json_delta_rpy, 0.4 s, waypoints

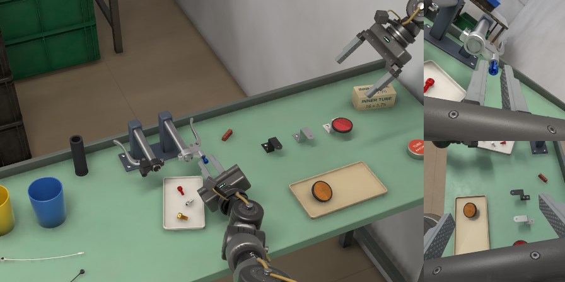R 410 -473 294, 56 48 -68, 75 -64 16, 110. L 693 -250 110, 70 -71 -5, -63 -66 41, 18. Camera 252 867 1305, 26 -68 -68, -93 -36 0

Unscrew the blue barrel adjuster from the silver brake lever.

{"right": {"position": {"x": 0.0, "y": 0.0, "z": 0.2}}, "left": {"position": {"x": -0.6, "y": 0.3, "z": 0.2}, "rotation": {"roll": 44.8, "pitch": -34.2, "yaw": -17.9}}}
